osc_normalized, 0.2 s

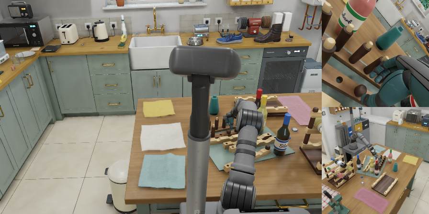R 646 -114 70, 1 0 -100, 100 8 1, 34, tips 12 16 104, 20 62 106, 5 63 105. Base. Camera -539 232 908, 86 2 -51, 0 -100 -4

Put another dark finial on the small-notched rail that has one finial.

[0.000, 0.003, -0.030, 0.005, 0.004, -0.007, 0.16, 0.000, 0.000, 0.000, 0.000, 0.000, 0.000, 0.000, 0.000, 0.000, 0.000, 0.000, 0.000]
